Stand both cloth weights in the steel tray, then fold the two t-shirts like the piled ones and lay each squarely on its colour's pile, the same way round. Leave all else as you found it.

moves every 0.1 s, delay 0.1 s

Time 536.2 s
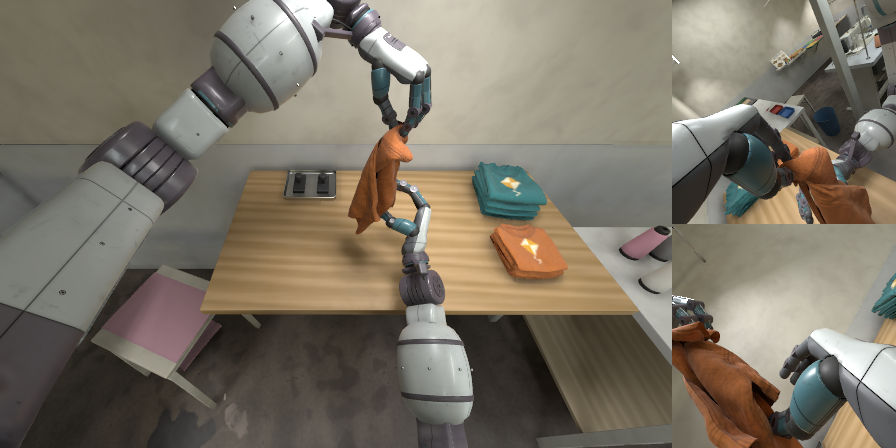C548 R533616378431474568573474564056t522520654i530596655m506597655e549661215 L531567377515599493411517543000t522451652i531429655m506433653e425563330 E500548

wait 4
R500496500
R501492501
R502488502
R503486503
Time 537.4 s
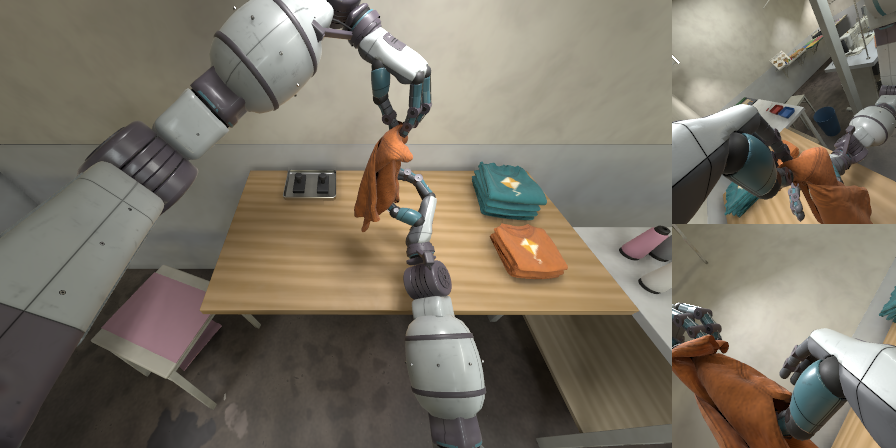C548 R535607379431474568573474564056t522520654i530596655m506597655e559661218 L531567377515599493411517543000t522451652i531429655m506433653e425563330 E500548

R500496500
hold
hold
hold
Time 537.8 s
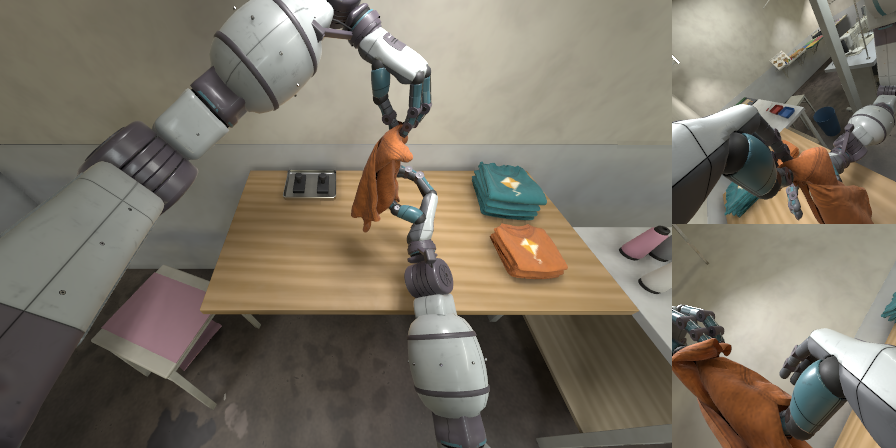C548 R535606379431474568573474564056t522520654i530596655m506597655e560661218 L531567377515599493411517543000t522451652i531429655m506433653e425563330 E500548

hold
hold
hold
hold
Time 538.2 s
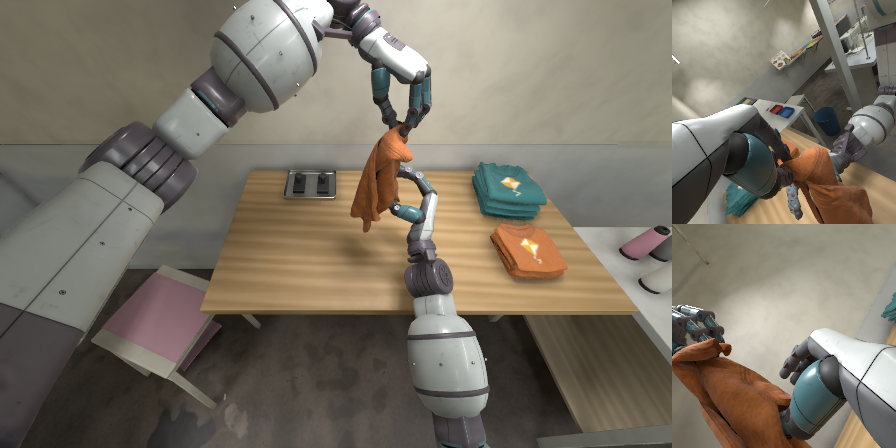C548 R535606379431474568573474564056t522520654i530596655m506597655e559661218 L531567377515599493411517543000t522451652i531429655m506433653e425563330 E500548

hold
hold
hold
hold
hold
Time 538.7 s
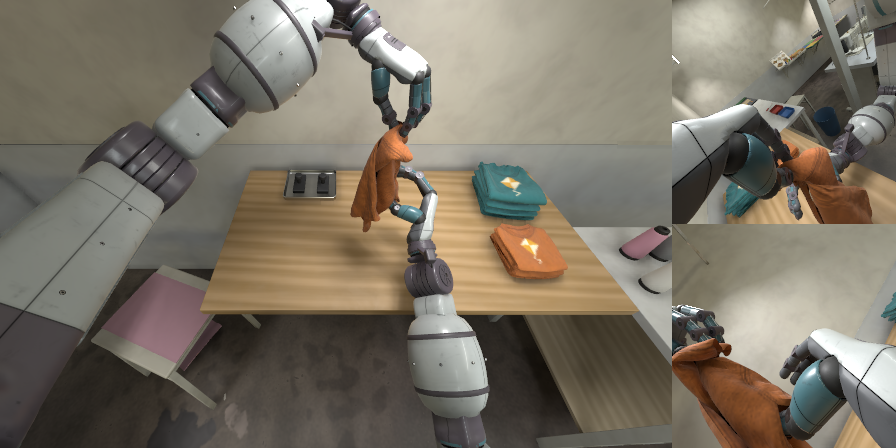C548 R535606379431474568573474564056t522520654i530596655m506597655e559661218 L531567377515599493411517543000t522451652i531429655m506433653e425563330 E500548

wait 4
Rt500503500i500497500m500497500
Rt500505500i500495500m500494500
Rt500505500i500495500
Rt500505500i500495500m500494500
Rt500504500i500495500m500494500
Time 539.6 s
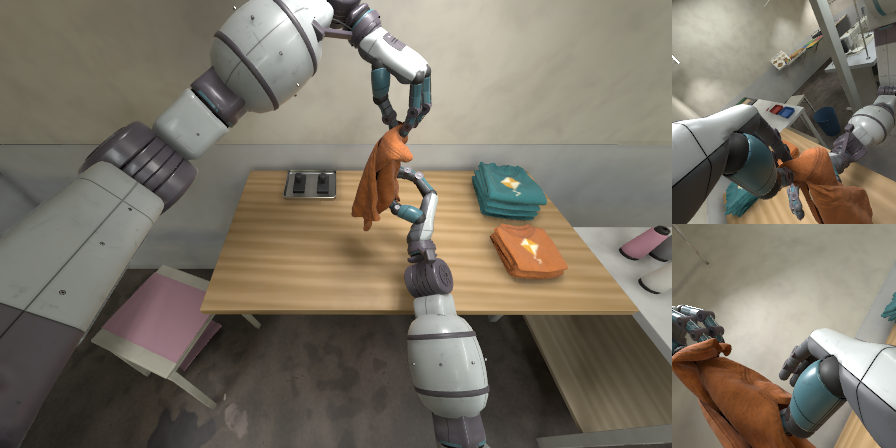C548 R535606379431474568573474564046t522524654i530591655m506591655e559661218 L531567377515599493411517543000t522451652i531429655m506433653e425563330 E500548

Rt500504500i500495500m500494500
Rt500505500i500495500m500494500
Rt500505500i500495500m500494500
Rt500505500i500495500m500494500
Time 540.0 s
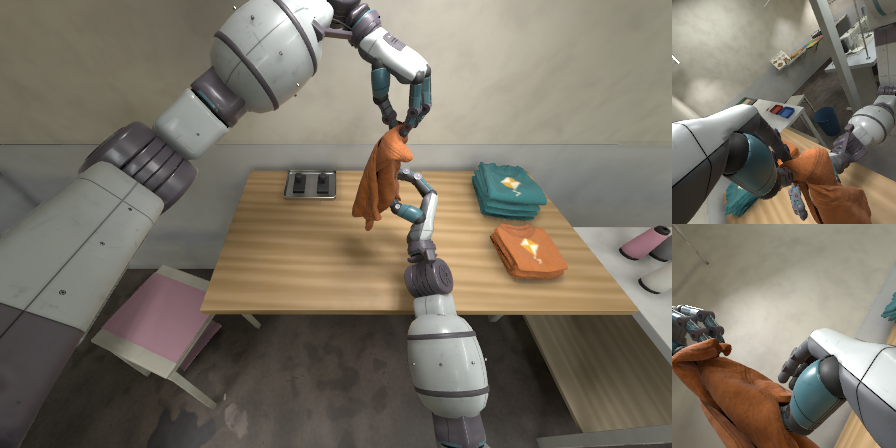C548 R535606379431474568573474564036t522528654i530586655m506585655e559661218 L531567377515599493411517543000t522451652i531429655m506433653e425563330 E500548

Rt500505500i500495500m500494500
Rt500505500i500495500m500494500
Rt500505500i500494500m500494500
Rt500506500i500494500m500494500
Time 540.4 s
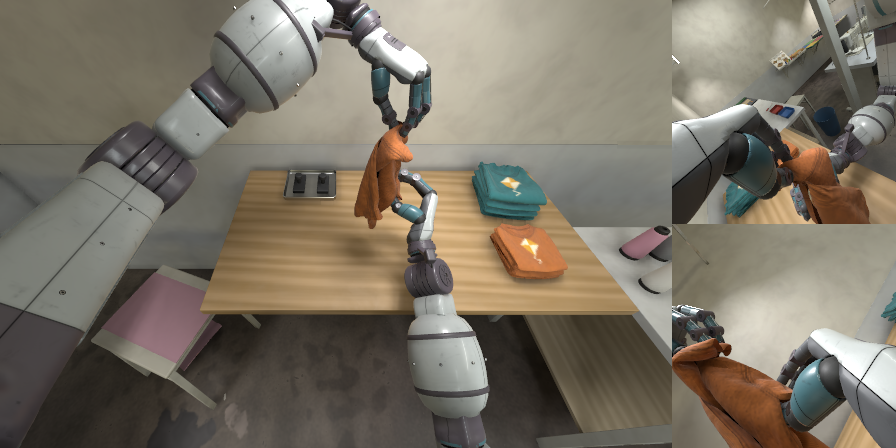C548 R535606379431474568573474564023t522534654i530580655m506577655e559661218 L531567377515599493411517543000t522451652i531429655m506433653e425563330 E500548

Rt499506500i500494500m500494500
Rt499506500i500494500m500494500
Rt500506500i500494500m500494500
Rt500506500i500494500m500494500
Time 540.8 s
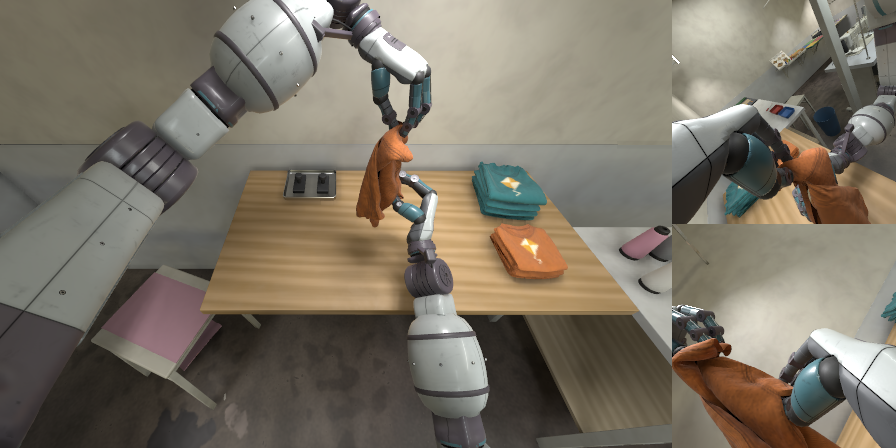C548 R535606379431474568573474564007t521542654i530571655m506569655e559661218 L531567377515599493411517543000t522451652i531429655m506433653e425563330 E500548

Rt500506499i500494499m500494499
Rt500506499i500493499m500494499
Rt500506499i500494499
Rt500502499i500494499
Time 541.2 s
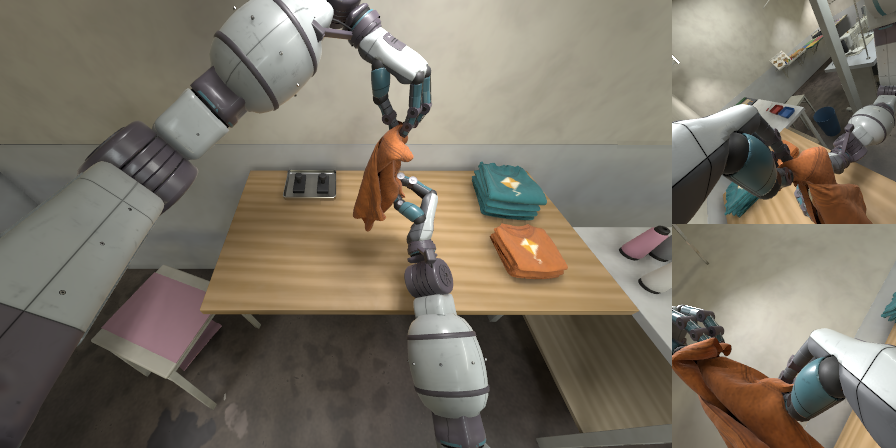C548 R535606379431474568573474564000t521546654i530566655m506563655e559661218 L531567377515599493411517543000t522451652i531429655m506433653e425563330 E500548

Rt501510497i500494498m500496498
Rt502521493i499487495m501493496
Rt503531488i499482492m501490495
Rt503531487i499481491
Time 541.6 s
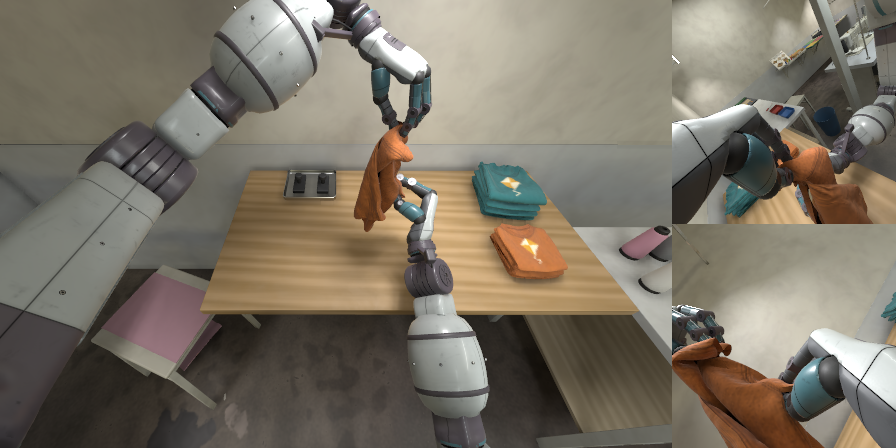C548 R535606379431474568573474564000t521546654i530564655m506561655e559661218 L531567377515599493411517543000t522451652i531429655m506433653e425563330 E500548

R501500499m501490495
Ri493484492
Ri491487494
R500501499i494485493
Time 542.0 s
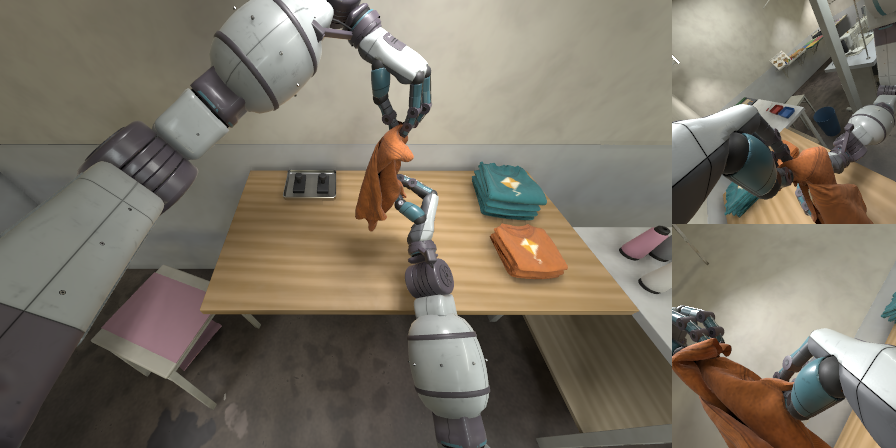C548 R535606379431474568573474564000t521550653i531563654m506561655e560661218 L531567377515599493411517543000t522451652i531429655m506433653e425563330 E500548

Ri500481492
R500501499
Ri496482492
R500501499
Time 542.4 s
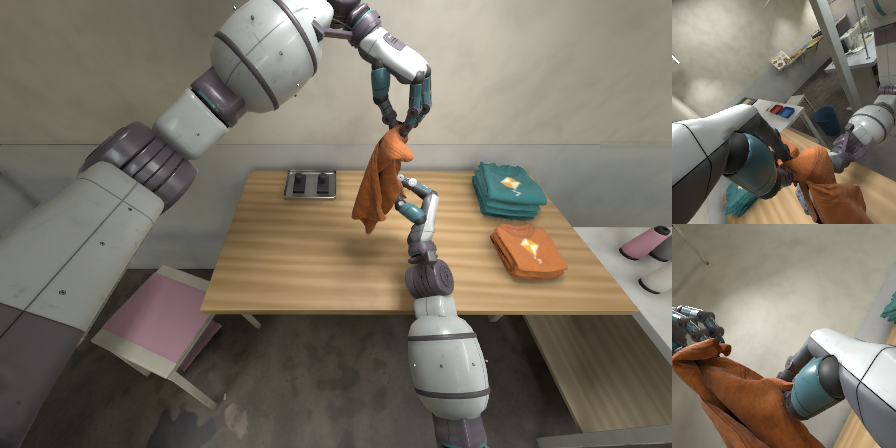C548 R535607379431474568573474564000t522549653i532563655m507561655e559661217 L531567377515599493411517543000t522451652i531429655m506433653e425563330 E500548

R500501499t503528488
R500501499
R500501499
R500501498
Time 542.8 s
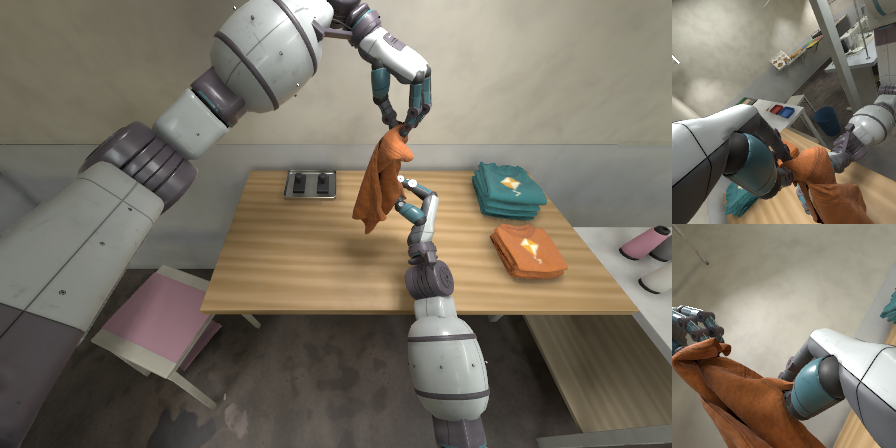C548 R535607378431474568573474564000t522549653i531563655m507561655e559661217 L531567377515599493411517543000t522451652i531429655m506433653e425563330 E500548

hold
R500501499
R499501499
R499501498
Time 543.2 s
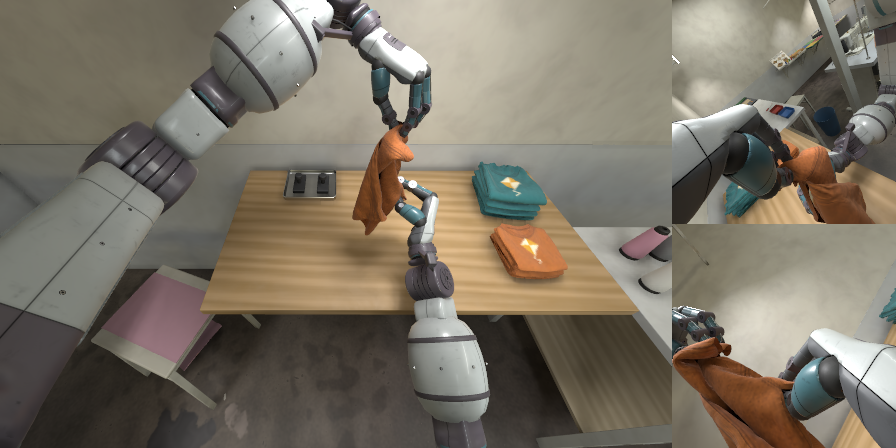C548 R535607378431474568573474564000t522549653i531563655m507561655e558661216 L531567377515599493411517543000t522451652i531429655m506433653e425563330 E500548

hold
R500501499
hold
hold
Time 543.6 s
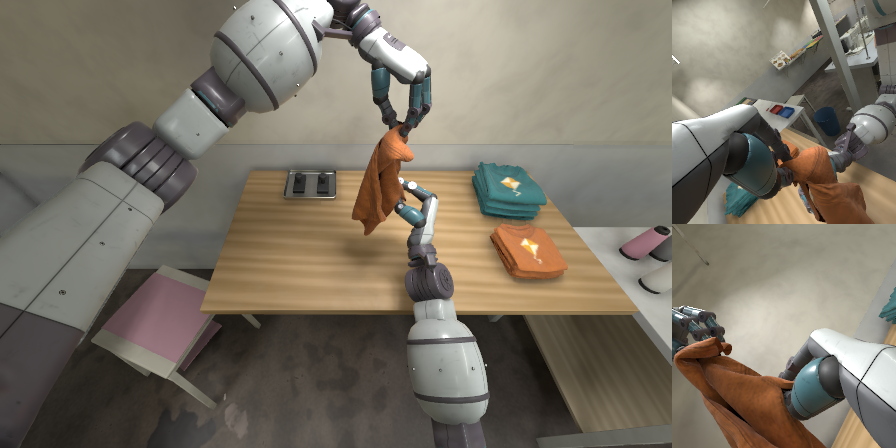C548 R535608377431474568573474564000t522549653i531563655m506561655e558661216 L531567377515599493411517543000t522451652i531429655m506433653e425563330 E500548

hold
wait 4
R503498500500501496500 L498500500499499499500
R506496500500502492500 L496500500499498497500
R508494500500502489500 L495501500499497496500
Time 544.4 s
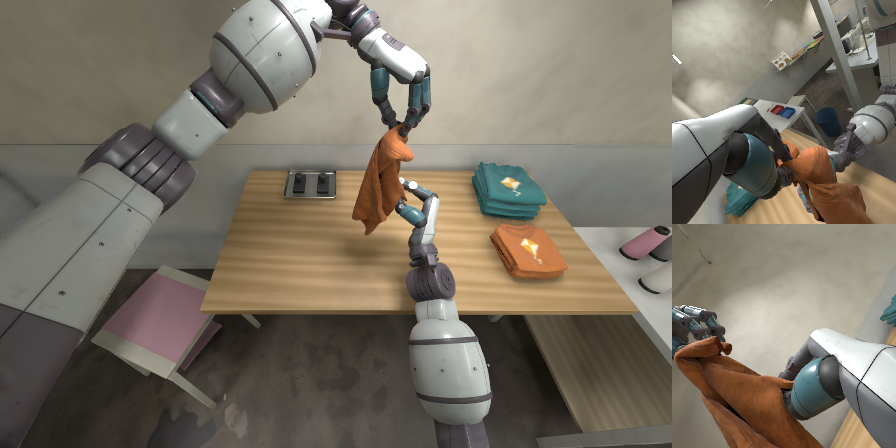C548 R536607377431478569572470563000t522549653i531563655m506561655e563660216 L530567377517598492411519542000t522451652i531429655m506433653e423564330 E500548

R509492500499503486500 L494502500498497495500
R511490500499504484500 L493502501497497495500
R511490500500503484500 L493502501498497495500
R509490501500503484500e553484509 L493503500498496494500e486511494
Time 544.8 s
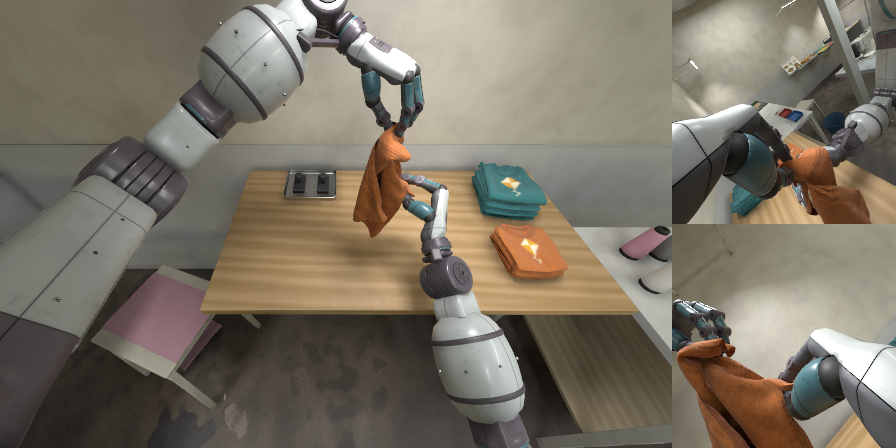C548 R540604378431494572567455560000t521550653i531563655m506561655e585656219 L528568377525596491411527537000t522451652i532429655m506433653e419569328 E500548

R508490501500503484500e554481511 L493503500497496494500
R507488501500503485500e556477513 L492503500497496494500
R508488501500503485500e557472514 L493505500498497495500
R507488501500503484500e554469516 L494504501498497495500
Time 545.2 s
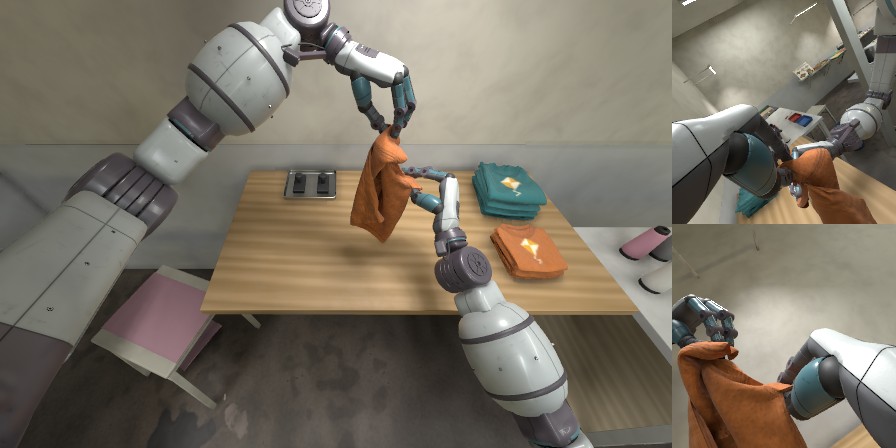C548 R544600378435508575559442557000t521550653i531563655m506562655e603650222 L525569377533594489411535531000t522451652i532429655m506433653e415573326 E500548

R506488501499503484500e551467517 L494504500498497494500
R505488501499503484500e547465518 L494505500498496494500t503476490
R505486501500503484500e544464518 L493504500498496494500
R504486501500503484500 L493504500498496494500
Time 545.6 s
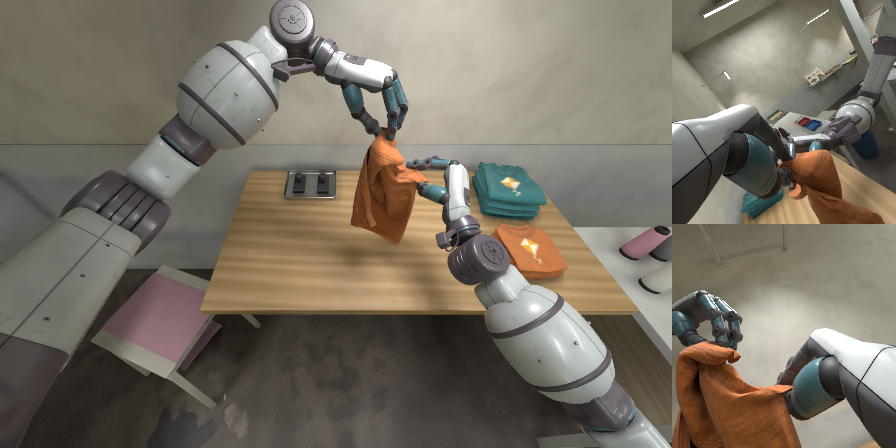C548 R546596379442523578546430555000t521550653i531563655m506562655e625636230 L523571377541590489413543525000t522451652i532429655m506433653e410579322 E500548

R504487501499503484500 L494507500498496495500
R504485501499503484500 L495505501499496494500
R503485501500503484500 L494506500499496494500
R503485501500503485500 L494508499499496494500
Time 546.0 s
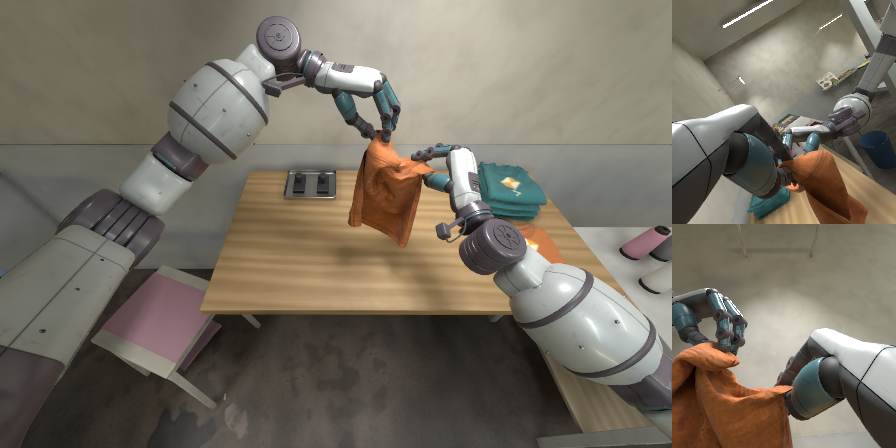C548 R549590379453536581531421553000t521550653i531563655m506562655e641619238 L521573377549586490416550519000t522450652i532429655m506432653e406585318 E500548

R502483501499504485500 L494507500499496494500
R502483502499504484500 L494508500499497494500
R502482502500503484500 L495509501499496494500
R502482502500503484500 L495510501499496494500
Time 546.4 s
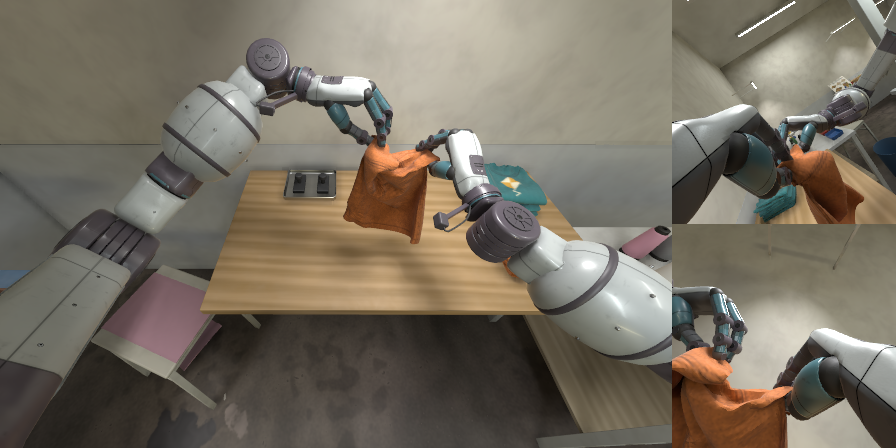C548 R550583380469546583513415552000t521550653i531563655m506562655e651602248 L519576377558581492420559513000t522450652i532429655m506432654e402594312 E500548

R501482501499503485500 L495509500499496495500
R500483501499503486500 L496508500499497495500
R500485501499502488500 L496507500499497495500
R500489501500502490500 L497506500499498496500e495508492
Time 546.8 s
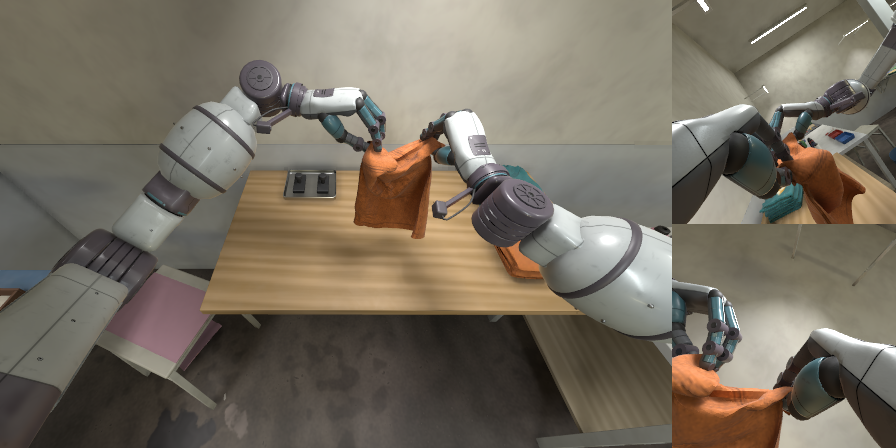C548 R551576381482551584499414552000t521550653i531563655m506562655e654594253 L517579378564577494424564509000t521450652i532429655m506432654e400599308 E500548

R500492501500501493500 L498505500499498497500
L499502500
R500499500 L500501500500500500500
R500499500500500500500 L500500500
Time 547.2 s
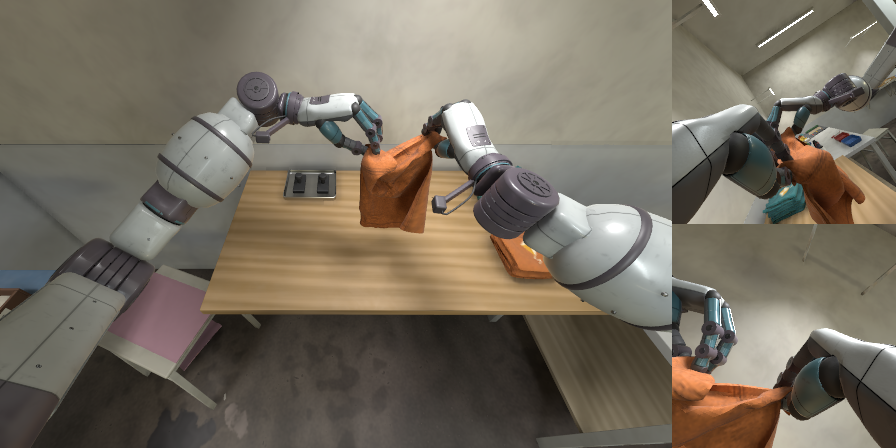C548 R551574381487553584492415552000t521550653i531563655m506562655e654590256 L517581378567574494426567506000t521450652i532429655m506432654e398602306 E500548

hold
hold
hold
hold
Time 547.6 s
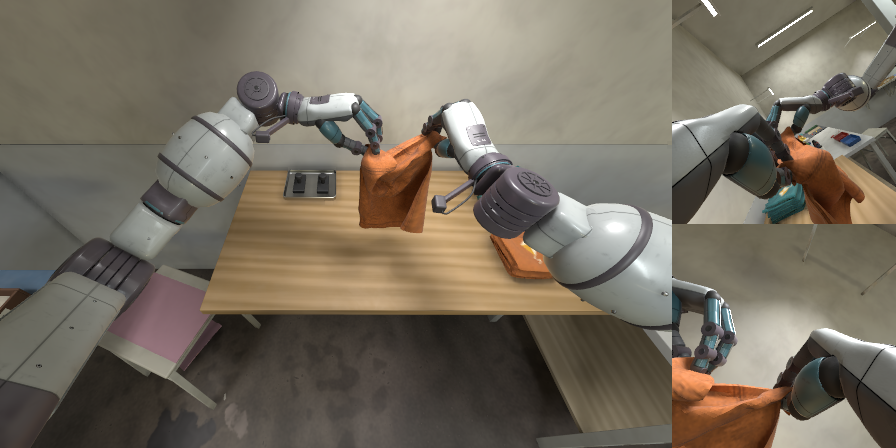C548 R551574381487553584492415552000t521550653i531563655m506562655e654590257 L517581378567574494426567506000t521450652i532429655m506432654e398602306 E500548

R500499500
hold
hold
hold
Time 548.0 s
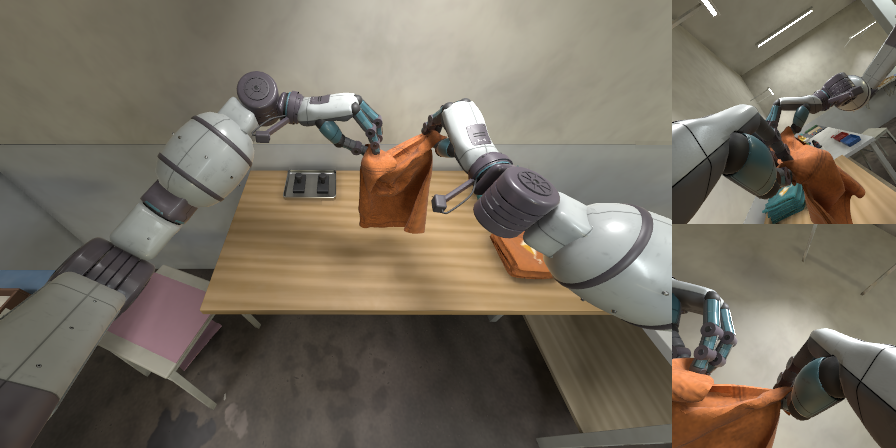C548 R551573381487553584492415552000t521550653i531563655m506562655e654590257 L517581378566574494426567506000t521450652i532429655m506432654e398602306 E500548

hold
hold
hold
hold
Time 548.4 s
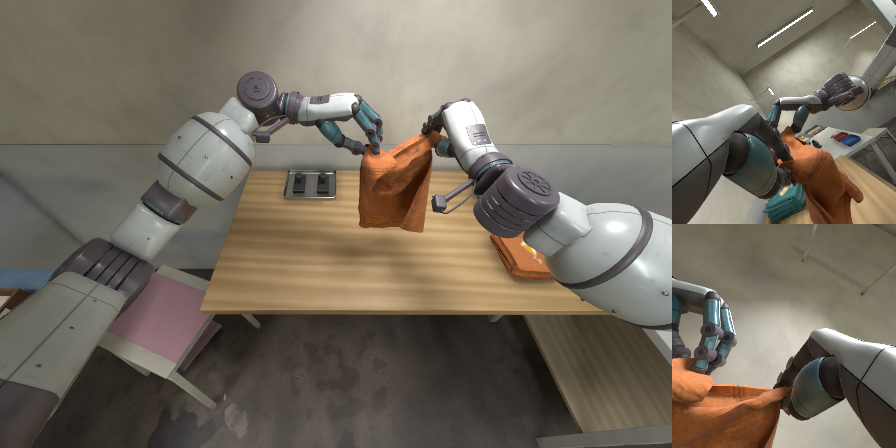C548 R551573381487553584492415552000t521550653i531563655m506562655e654590257 L517581378566574494426567506000t521450652i532429655m506432654e398602306 E500548

hold
hold
hold
hold
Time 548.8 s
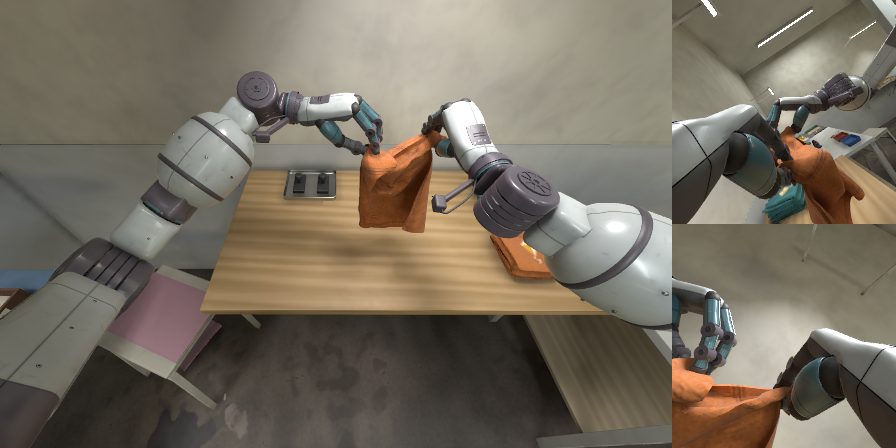C548 R551573381487553584492415552000t521550653i531563655m506562655e654590257 L517581378566574494426567506000t521450652i532429655m506432654e398602306 E500548

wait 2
L499500500t502481493i498516494m500506497
L497500500t502486495i498513495m500504498
L495500500t502489497i498511496m500503499
L494500500t502491497i498510496
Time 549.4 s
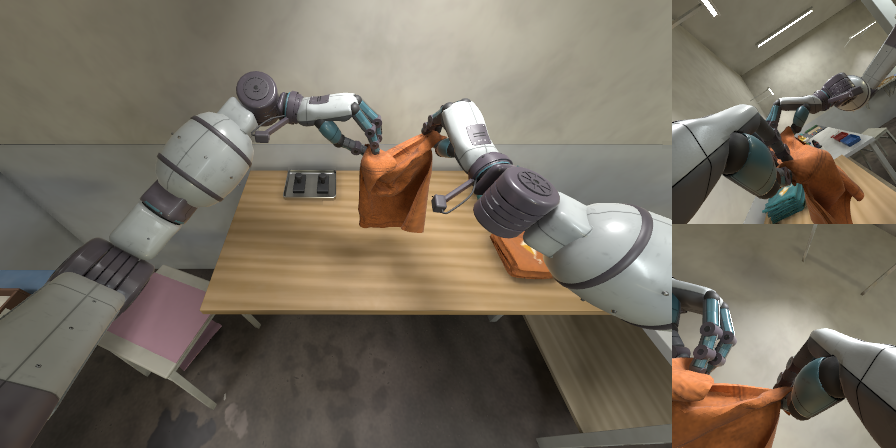C548 R551573381487553584492415552000t521550653i531563655m506562655e654590257 L516581378566574494426567506000t521450652i531429655m506432654e398602305 E500548

L494500500t501492498i499509497m500502499
L494500500t501493498
L494499500i499508497
L495499500t501494498
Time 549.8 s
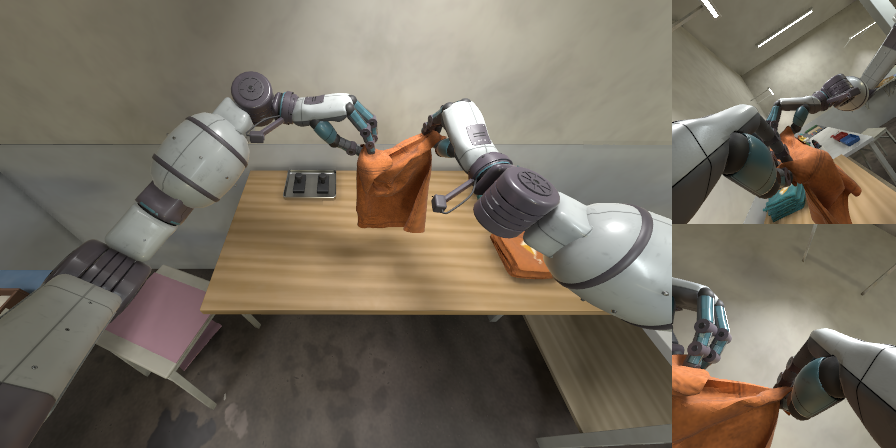C548 R551573381487553584492415552000t521550653i531563655m506562655e654590257 L513581378567574494426567506001t521451652i530429655m505432654e396602304 E500548

L495500500i499507498
L494501500i500507498
L494500500m501501500
L494500500t502494499
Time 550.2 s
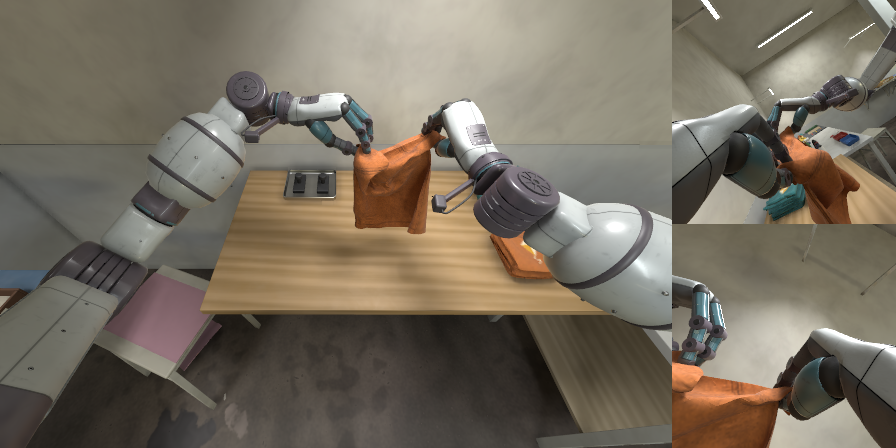C548 R551573381487553584492415552000t521550653i531563655m506562655e654590257 L511581378567574494426567506001t521452652i530429655m505432654e395602304 E500548

L494500500
L494500500m500502499
L494499500t501494498
L494500500
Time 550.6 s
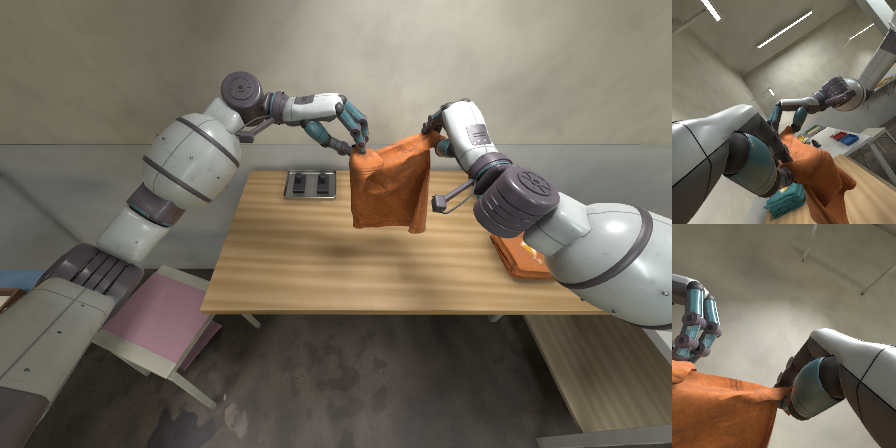C548 R551573381487553584492415552000t521550653i531563655m506562655e654590257 L508581378567574494426567507002t521452653i530429655m506431654e394602303 E500548

L494500500
L494500500
L494500500
L494500500
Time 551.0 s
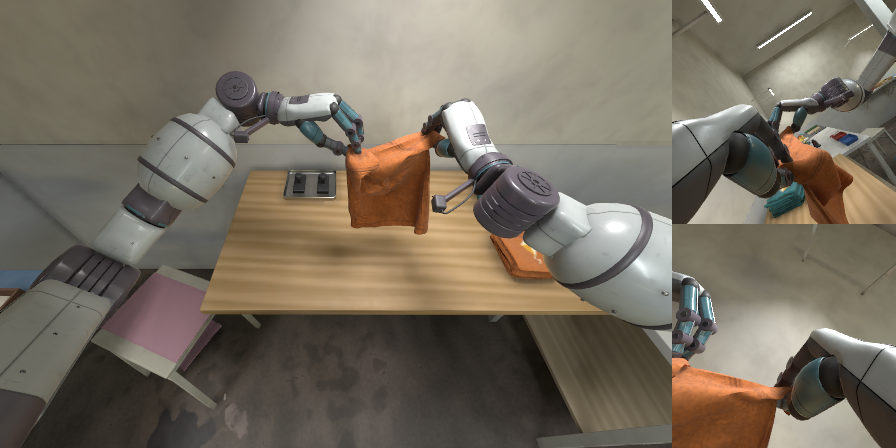C548 R551573381487553584492415552000t521550653i531563655m506562655e654590257 L506581378567574494426567507001t521452653i530429655m506431654e393602302 E500548

L494500500
L494500500
L494501500
L494500500
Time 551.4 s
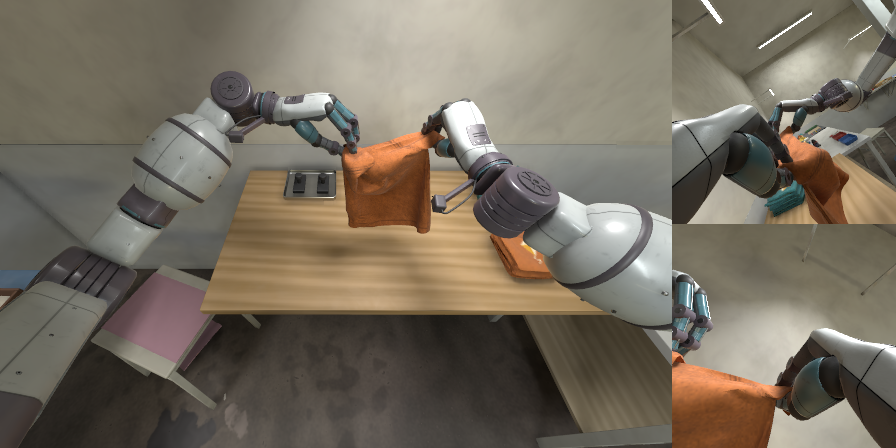C548 R551573381487553584492415552000t521550653i531563655m506562655e654590257 L503581378567574494426567506001t521452653i530429655m506432654e391602301 E500548

L495500500e495497499
hold
hold
hold
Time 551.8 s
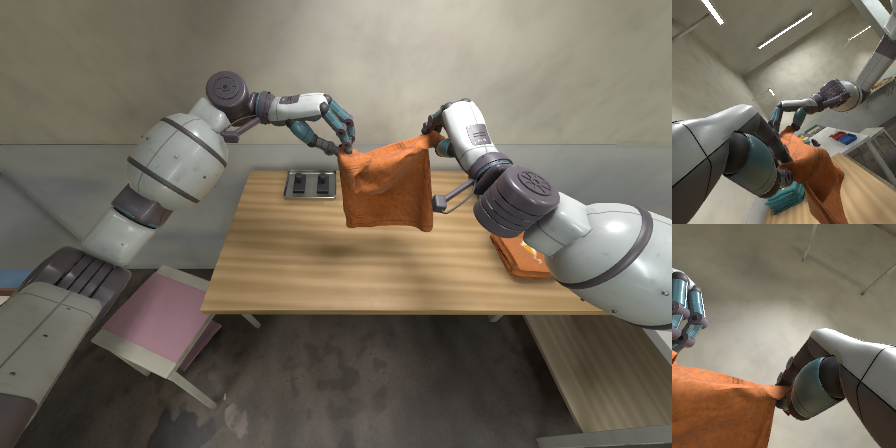C548 R551573381487553584492415552000t521550653i531564655m506562655e654590257 L501581378567574494426567506001t521452653i530429655m506432654e390602301 E500548

hold
hold
hold
hold
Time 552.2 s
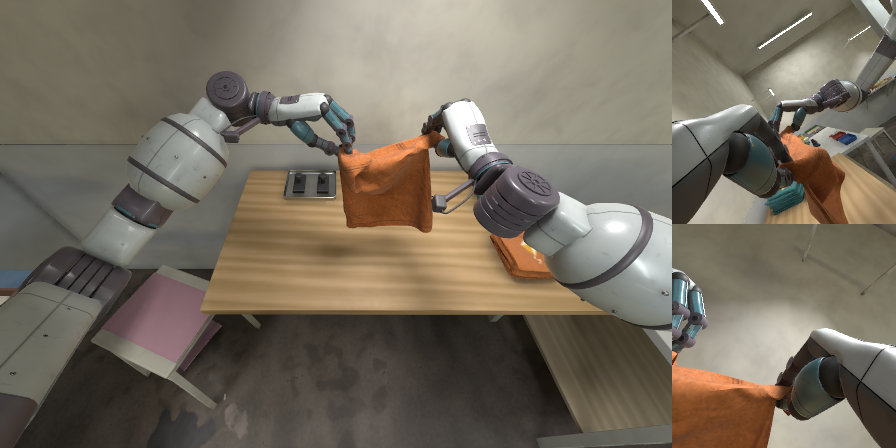C548 R551573381487553584492415552000t521550653i531564655m506562655e654590257 L502581378567574494426567506001t521452653i530429655m506432654e390602301 E500548

hold
hold
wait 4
L498498500
L497496500
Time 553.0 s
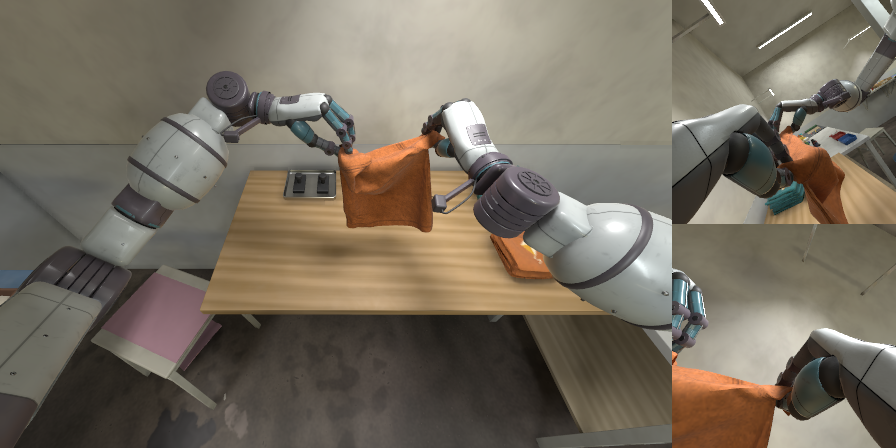C548 R551573381487553584492415552000t521550653i531564655m506562655e654590257 L501581378567574494426567506001t521452653i530429655m506432654e390601301 E500548

L496496501
L495497501
L494498501
L494499500
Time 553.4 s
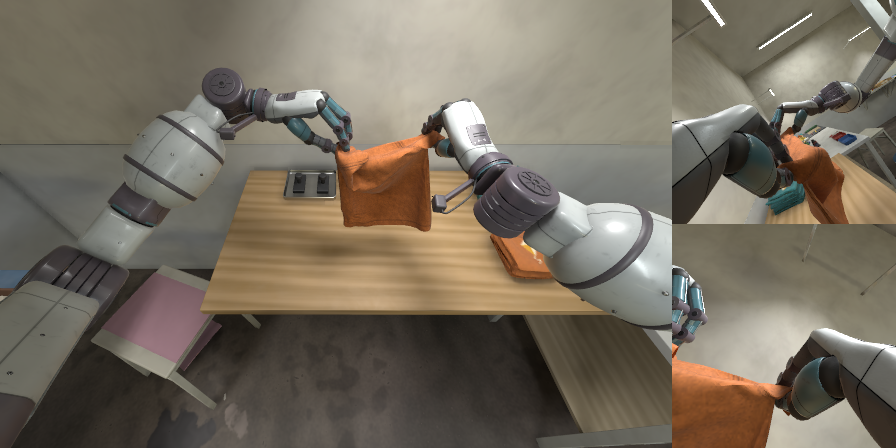C548 R551573381487553584492415552000t521550653i531564655m506562655e654590257 L499579378567574494426567507001t521452653i530429655m506432654e389601301 E500548

L494499500
L494498501
L494498501
L495499501
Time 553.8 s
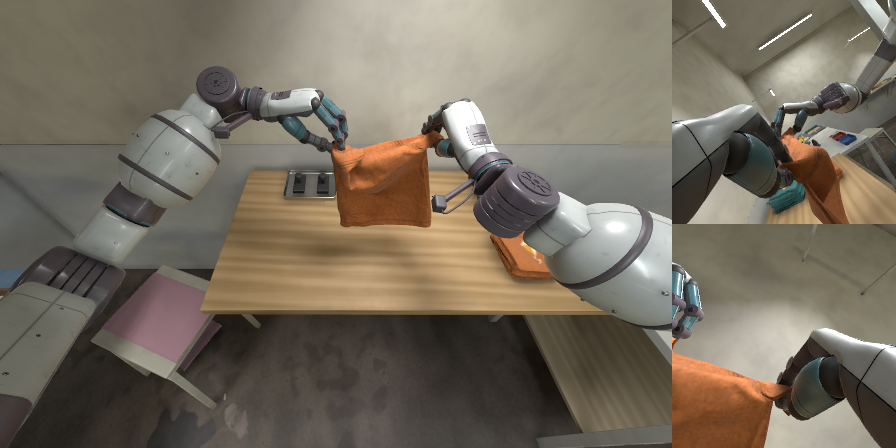C548 R551573381487553584492415552000t521550653i531564655m506562655e654590257 L497579378567574494426567506001t521452653i530429655m506432654e388601300 E500548

L495499500
L494499500
L494498500
L494498501
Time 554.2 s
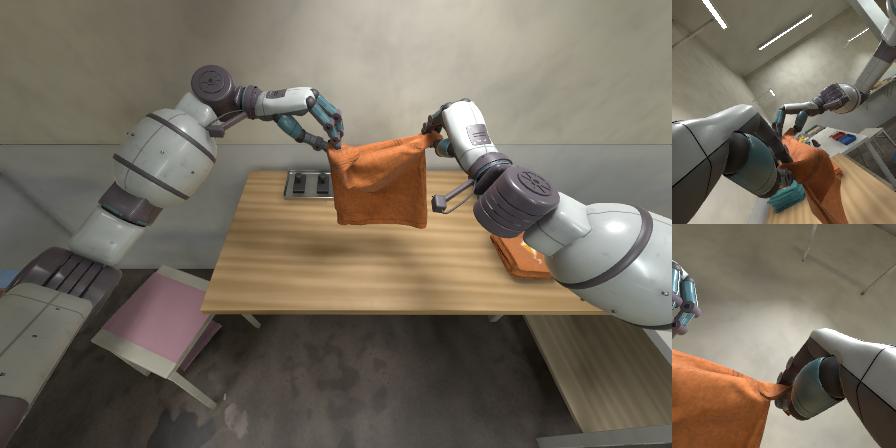C548 R551573381487553584492415552000t521550653i531564655m506562655e654590257 L495578378567574494426567506001t521452653i530429655m506432654e387600300 E500548

L494499501
L494499501
L494499500
R500500500 L502500500
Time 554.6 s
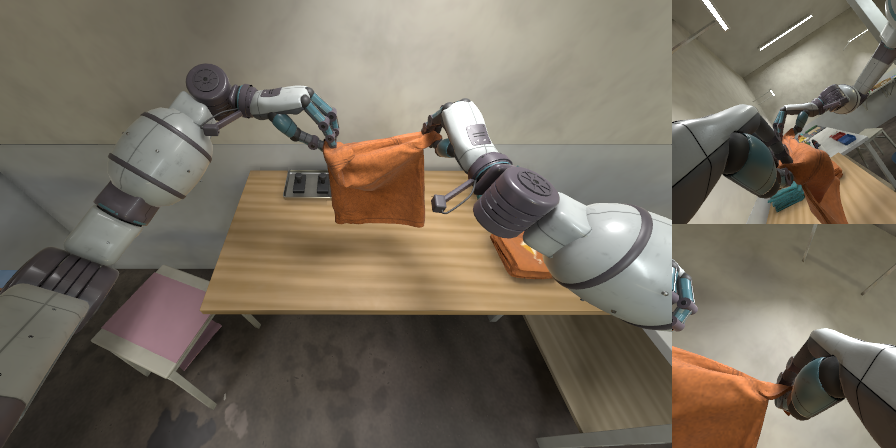C548 R551573381487553584492415552000t521550653i531564655m506562655e654590257 L492578378567574494426567506001t521452653i530429655m506432654e386600299 E500548

hold
hold
hold
hold
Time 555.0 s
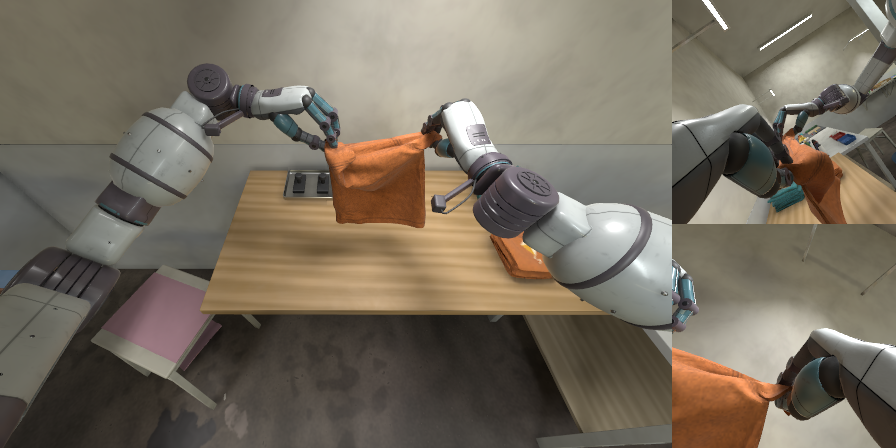C548 R551573381487553584492415552000t521550653i531564655m506562655e654590257 L493578379567574494426567506001t521452653i530429655m506432654e387600300 E500548

hold
hold
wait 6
L499498500t501496499i500505499
L499496500t501497499m500501500
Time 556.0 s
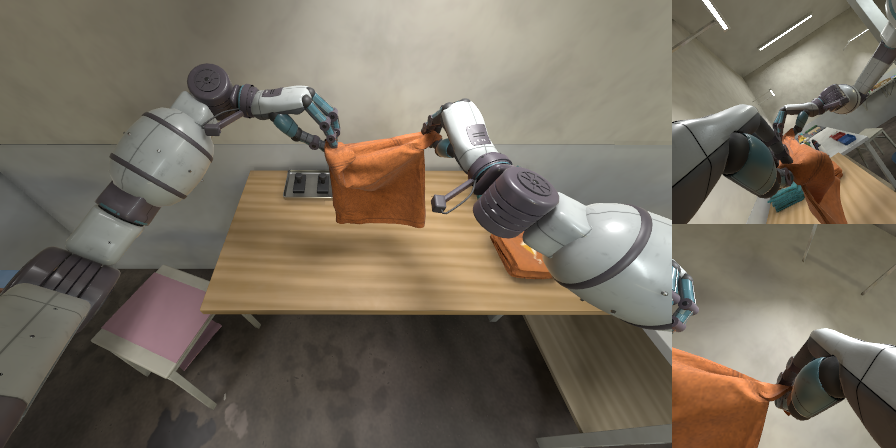C548 R551573381487553584492415552000t521550653i531564655m506562655e654590257 L493578378567574494426567506001t521452653i530429655m506432654e387600300 E500548

hold
Li499504499
L499500500t501497500
L497499500
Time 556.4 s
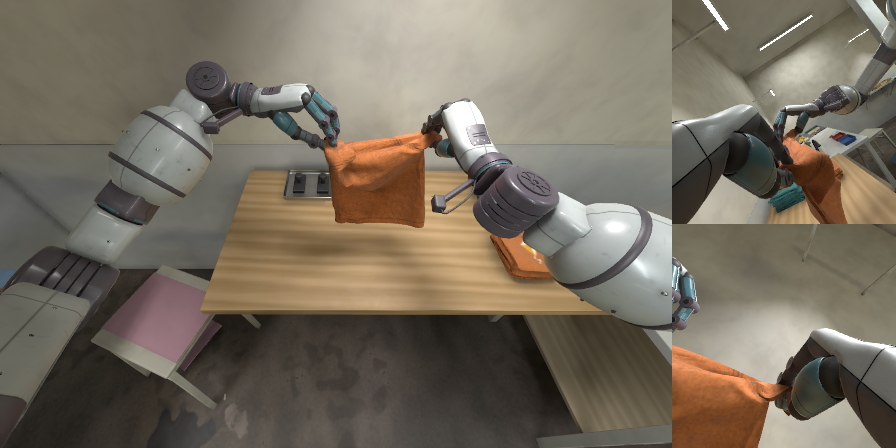C548 R551573381487553584492415552000t521550653i531564655m506562655e654590257 L493577379567574494426567506002t521453653i530430655m506432654e387600300 E500548

L496499500
L496499500
L496499500
L496499501
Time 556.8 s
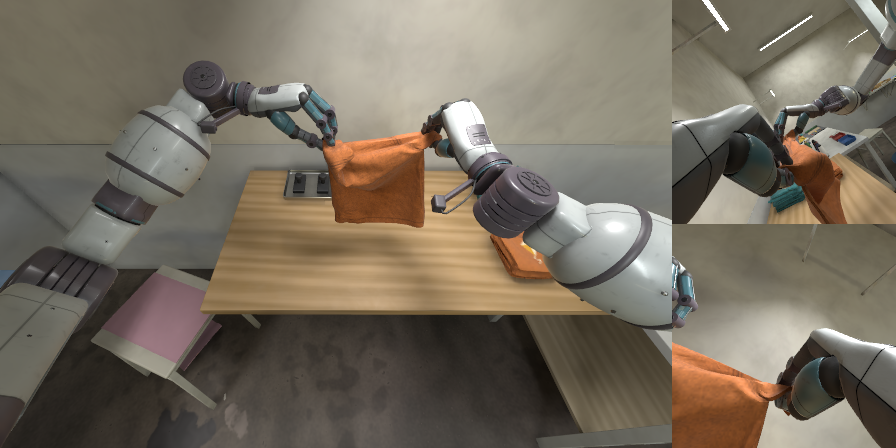C548 R551573381487553584492415552000t521550653i531564655m506562655e654590257 L491576378567574494426567506002t521453654i530430655m506432654e386599300 E500548

L496500501
L496499500
L496499500
L497499500t500497499i500503499m500501500
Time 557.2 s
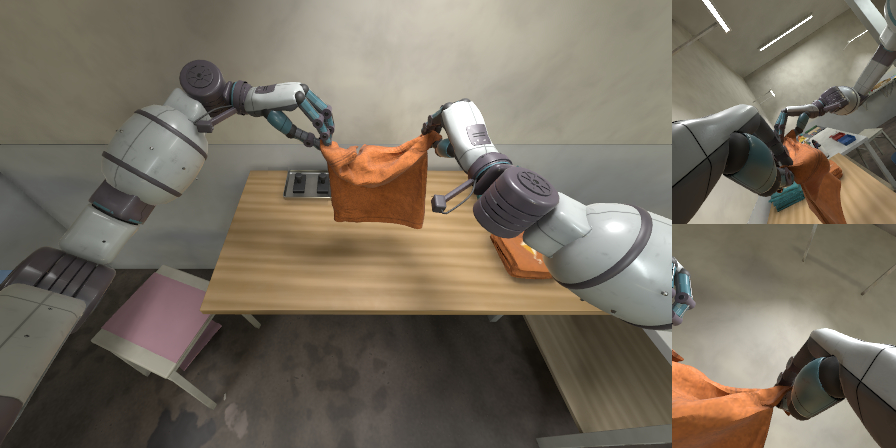C548 R551573381487553584492415552000t521550653i531564655m506562655e654590257 L490576379567574494426567507000t521452654i529431655m506432654e385599299 E500548

L497500501
L496500501
L496499501
L497499500
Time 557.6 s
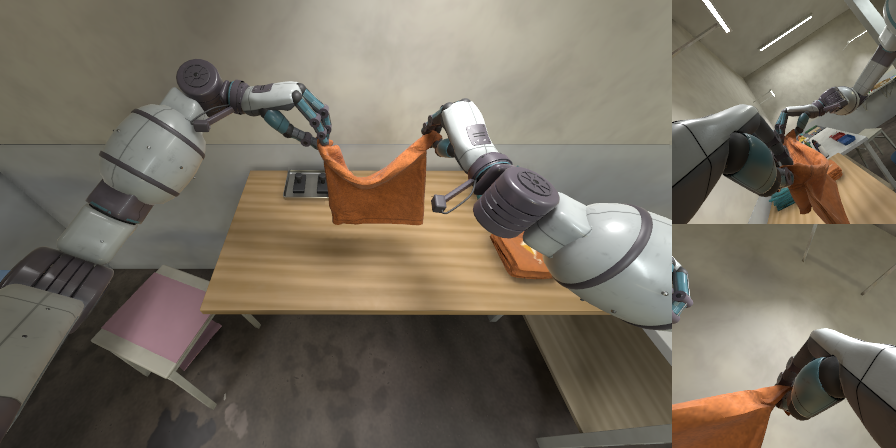C548 R551573381487553584492415552000t521550653i531564655m506562655e654590257 L488576379567574494426567507000t521452653i530431655m506433654e385599299 E500548

L497499500
L497499500
hold
L499500500
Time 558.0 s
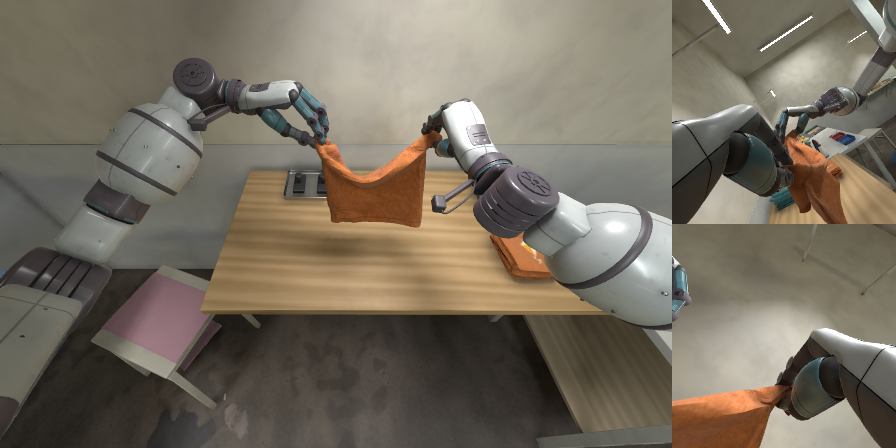C548 R551573381487553584492415552000t521550653i531564655m506562655e654590257 L487576379567574494426567506000t521452653i530431655m506433654e384599299 E500548

hold
hold
hold
hold
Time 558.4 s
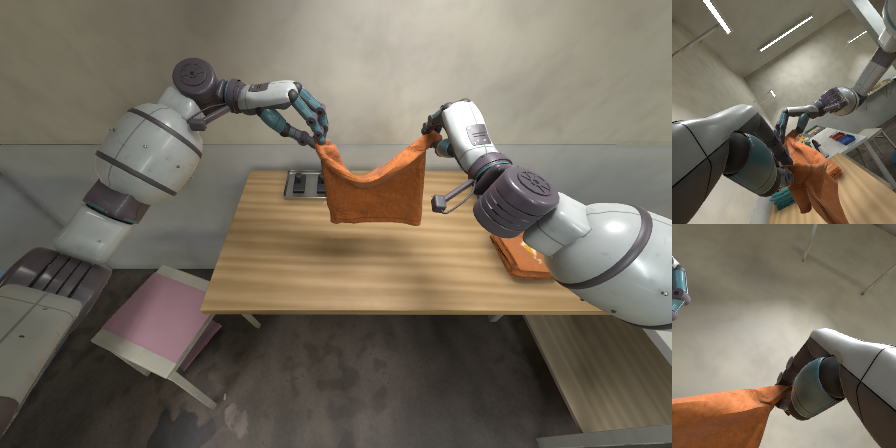C548 R551573381487553584492415552000t521550653i531564655m506562655e654590257 L487576379567574494426567506000t521452653i530431655m506433654e384599299 E500548

hold
hold
hold
hold
